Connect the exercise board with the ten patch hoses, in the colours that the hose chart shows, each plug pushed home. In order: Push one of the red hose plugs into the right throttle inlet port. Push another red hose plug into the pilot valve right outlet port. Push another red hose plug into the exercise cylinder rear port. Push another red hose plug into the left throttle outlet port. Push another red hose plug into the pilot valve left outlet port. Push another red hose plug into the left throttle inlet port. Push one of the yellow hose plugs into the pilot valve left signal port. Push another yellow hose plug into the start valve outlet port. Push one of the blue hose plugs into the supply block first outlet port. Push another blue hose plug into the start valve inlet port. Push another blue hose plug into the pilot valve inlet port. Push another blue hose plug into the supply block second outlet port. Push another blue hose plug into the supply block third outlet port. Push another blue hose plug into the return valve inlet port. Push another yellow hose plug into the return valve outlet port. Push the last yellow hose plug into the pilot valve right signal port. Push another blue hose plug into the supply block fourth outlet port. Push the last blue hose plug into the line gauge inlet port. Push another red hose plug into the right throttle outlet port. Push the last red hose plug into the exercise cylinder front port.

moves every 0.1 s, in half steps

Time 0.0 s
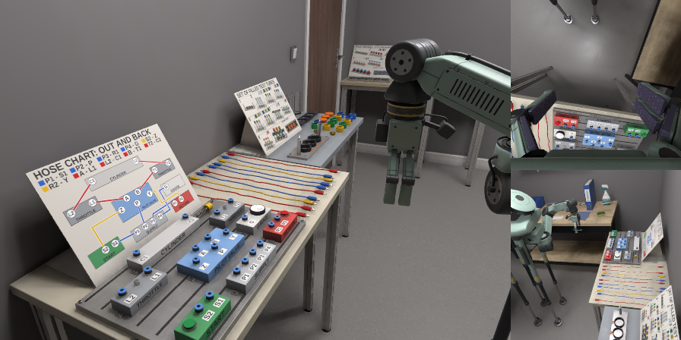C524 R569583409500600500471500404120e626555347

hold
R500494500
R500482500e500482500
R500470500e500468500
R500468500e500464498
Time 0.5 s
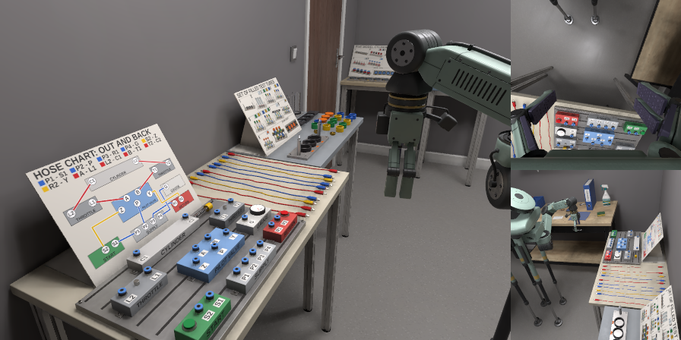C524 R569578409500600500471500404120e626551347

R500482500
hold
hold
R500498500
hold
hold
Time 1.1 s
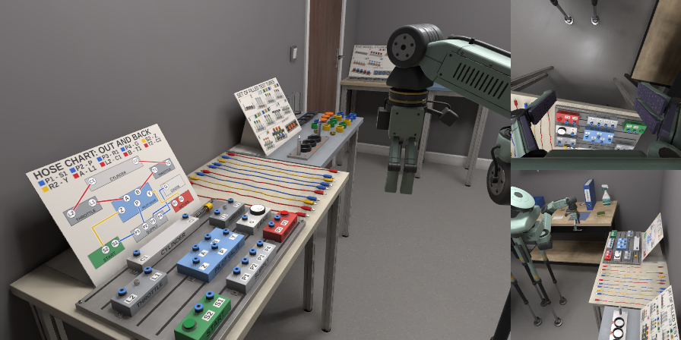C524 R569577409500600500471500404120e626549347

Re491510496
Re473528493
Re461542492
Re466536495
hold
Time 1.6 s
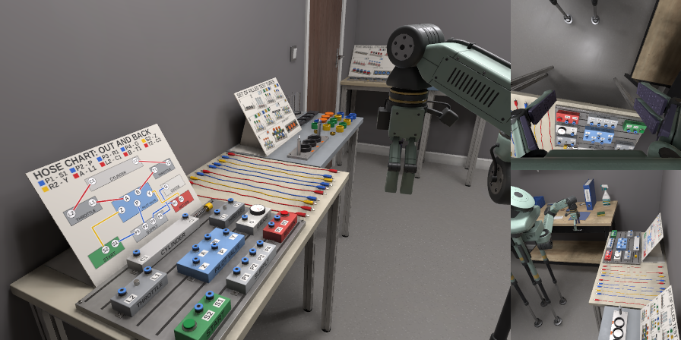C524 R569577409500600500471500404120e620556346

hold
hold
B501498501
B503493505
B505487510
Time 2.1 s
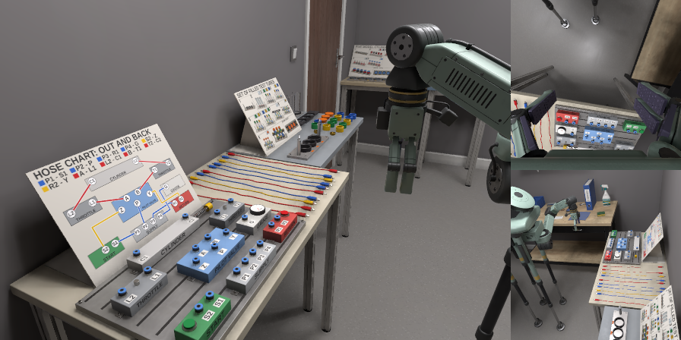C524 R569577409500600500472500404120e620556347

B508481515
B510475518
B512470522
B514465525
B516462528
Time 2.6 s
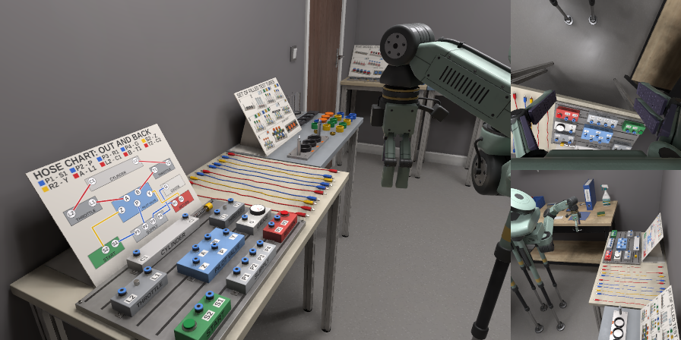C524 R567577415500600500479500402120e623556356

B517459530
B517458531
B518458532
B518457533
B517460530
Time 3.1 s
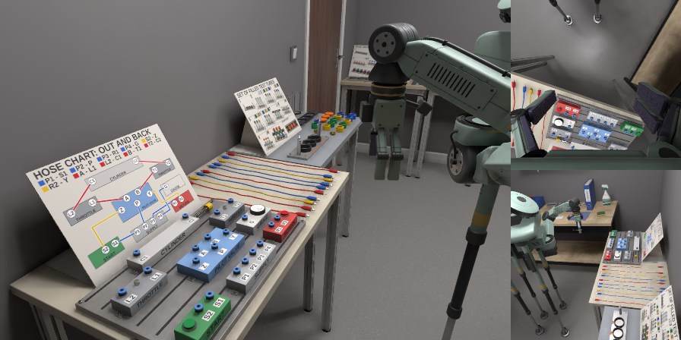C524 R564577424500600500491500400120e627556371

B516462528
B515464526
B514467525
B511472521
B509478517
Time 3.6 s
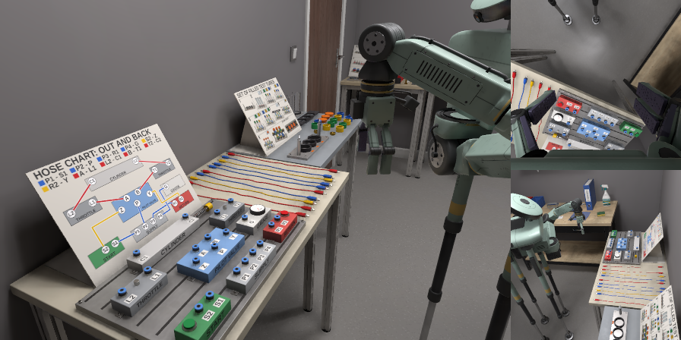C524 R561577430500600500499500400120e628556383

B507484512
B504490507
hold
hold
hold
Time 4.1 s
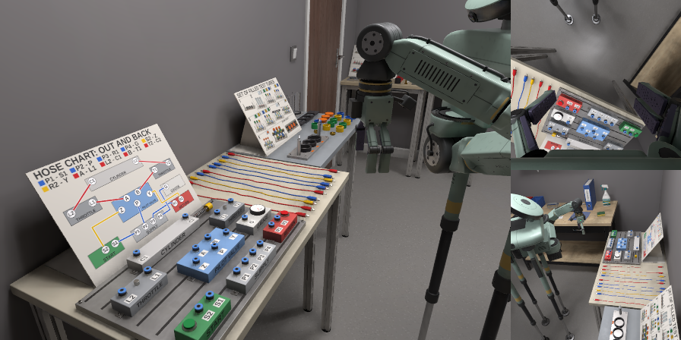C524 R561577431500600500501500400120e628556387

hold
hold
hold
R500500502500502500460
R496506511500510502460e503488505
R489512522500520502460e503482507
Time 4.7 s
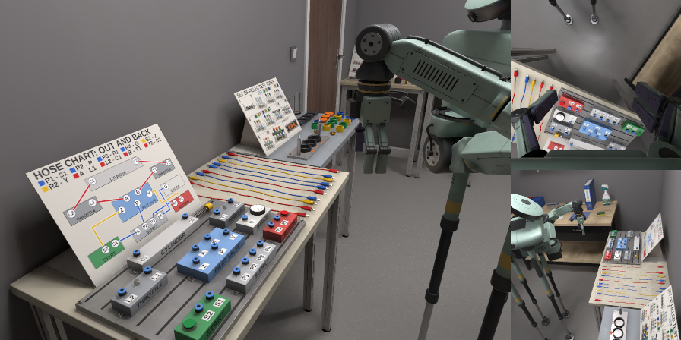C524 R560577432500600500498500400117e628555387

R485520534499534504460e493484507
R479524543499548506460e487488505
R478526547498556508460e473502501
R480524547500558508460e460522494
R481524545502560509460e453536489
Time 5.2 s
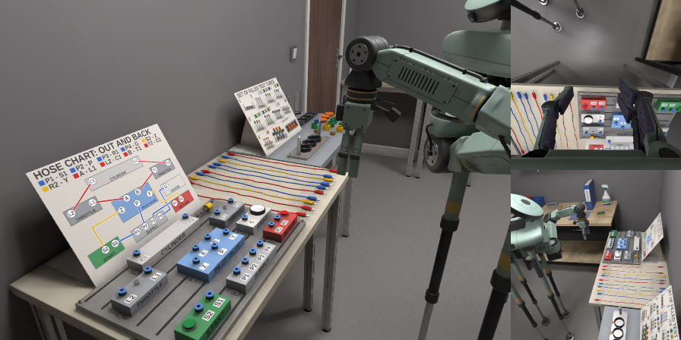C524 R555583444494600501453498412070e623554388

R482524541502560509460e467524493
R484522542502560509460e478512498
R484520538504560509468e474522497
R485520536505560507500e467534493
R485522534505560505500e474522497
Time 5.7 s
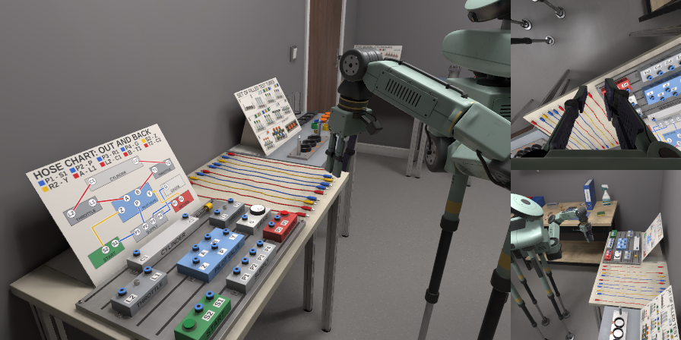C524 R551589454489599508414495449024e615561386

R485520536507560505500e478520498
R487518534507560505500e468534496
R486520532507560505500e456550495
R486520530507560505500e451552500
R486520530507560504500e455544503
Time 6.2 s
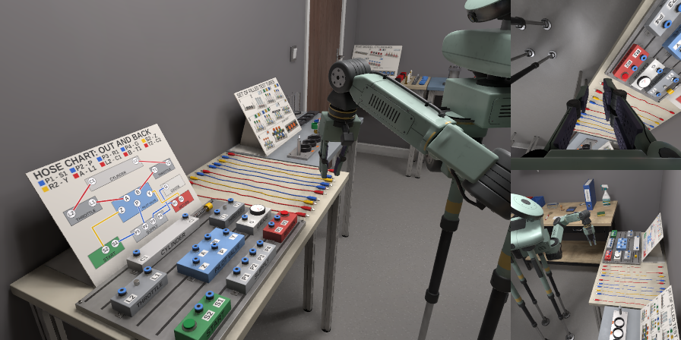C524 R548594461492598518400493494024e605570386

R486520530508560502500e469520504
R484520527508560502500e468514508
R486520528508560502500e455532511
R484522527508560500500e448538514
R484524527508560500500e460508516
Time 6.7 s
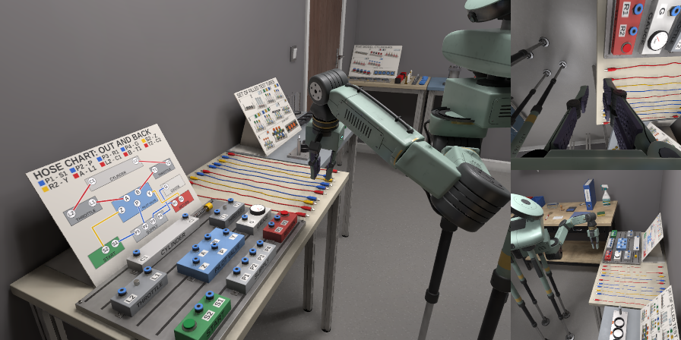C524 R544599469504596527412490546024e594577389

R484522527508560500500e460504518
R484522527509560498500e457498522
R482526527507560497500e452502525
R482528527507560497500e453488529
R482526527507558495500e453486531
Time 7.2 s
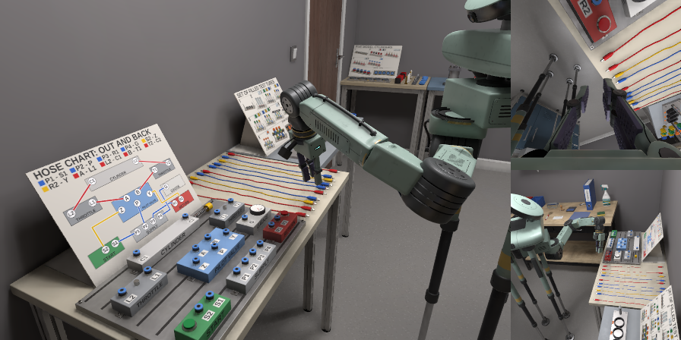C524 R539606477523594526452487587024e582577395

R482528527505560495500e450482537
R482532529505562495500e447482542
R482534529505560495500e450474545
R482538527503558495500e451468549
R483542525503558495500e449482553
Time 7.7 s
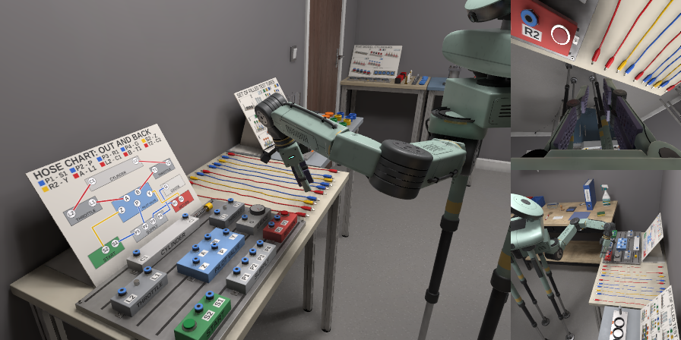C524 R535614483539591514499485599024e569571406

R483548523504558493500e450488555
R484554521502558492500e452494556
R489556514501546496500e460508545
R495556507500532498500e475524524
R500550502500518500500e485524511
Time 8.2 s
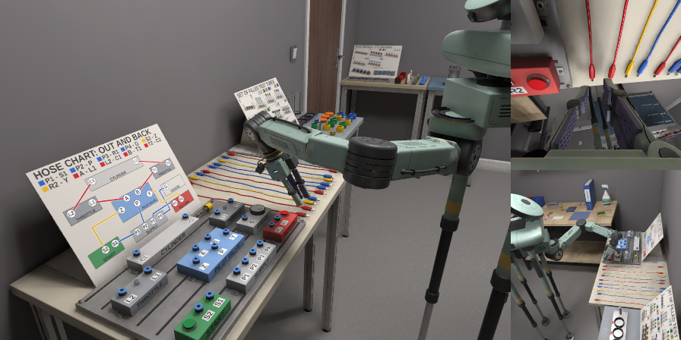C524 R532629488547588496541482589024e558572418

R500540502
R500520500
hold
hold
R500500500
R500502500500498500500
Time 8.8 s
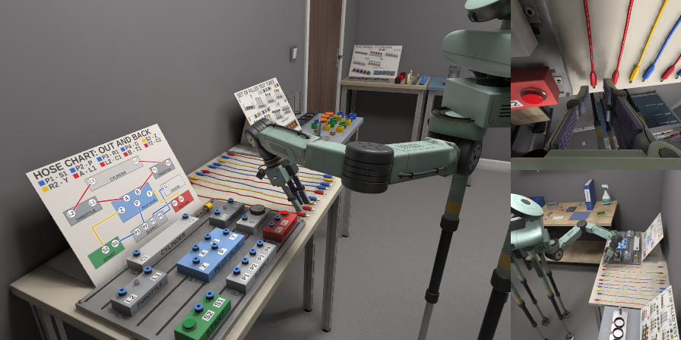C524 R532633488546589495543483589024e557575418

R498510500500494500500
R494520499500492500500
R496524499500494500500
R498520500
R500516500
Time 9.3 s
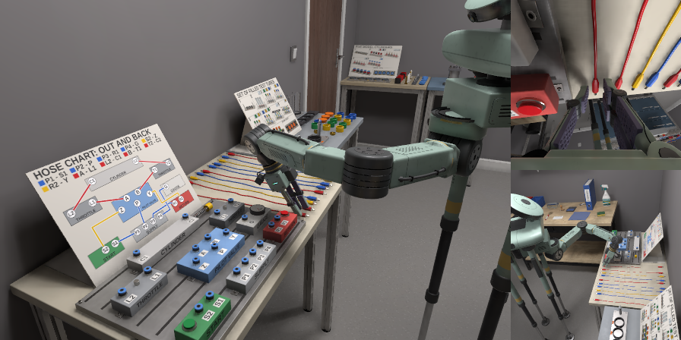C524 R531638488546589497539483590024e557577418

R500512500
R500508500
hold
hold
R500502500
R500504500
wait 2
R500504500500500500476
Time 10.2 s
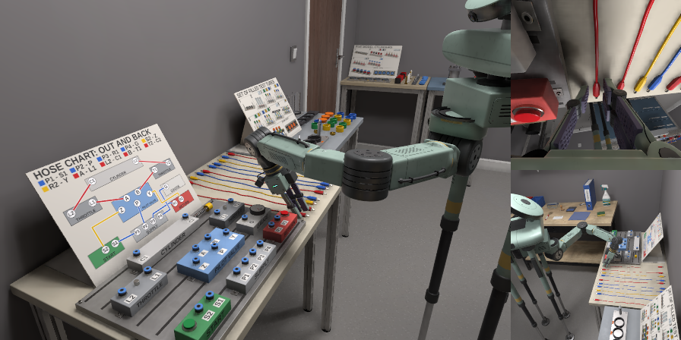C524 R531639488546589497539483590024e557579418

hold
hold
hold
hold
hold
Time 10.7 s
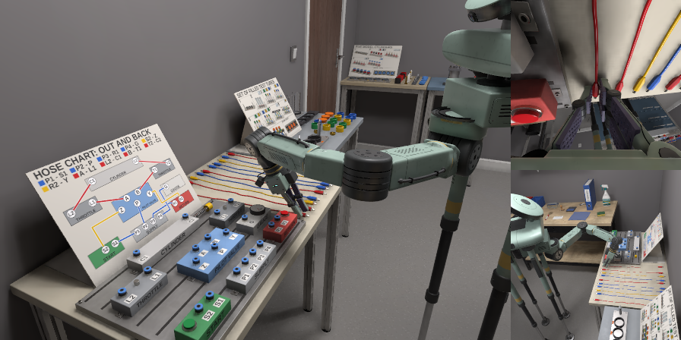C524 R531639488546589497539482590011e557579418

hold
hold
R498492498e502486500
R498472498e504478499
R500436498500496500500e509462498
